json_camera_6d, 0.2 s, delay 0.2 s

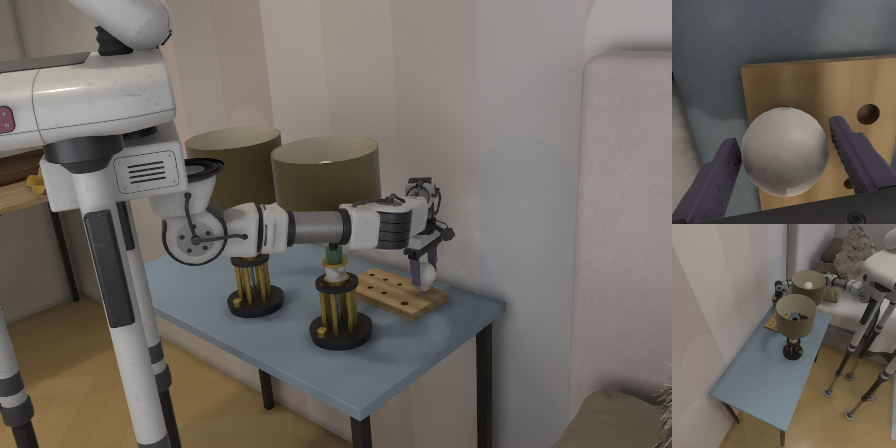R 223 128 1680, 9 93 36, -60 34 -72, 69. Base. Camera 802, -8 -93 -35
{"arm": {"position": [0.223, 0.128, 1.680], "rotation": [0.792, 0.157, -0.590, -0.604, 0.340, -0.720], "gripper": 0.069}, "base": [0.000, 0.000, 0.000]}

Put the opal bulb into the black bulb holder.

{"arm": {"position": [0.223, 0.127, 1.680], "rotation": [0.792, 0.157, -0.590, -0.604, 0.340, -0.720], "gripper": 0.061}, "base": [0.000, 0.000, 0.000]}
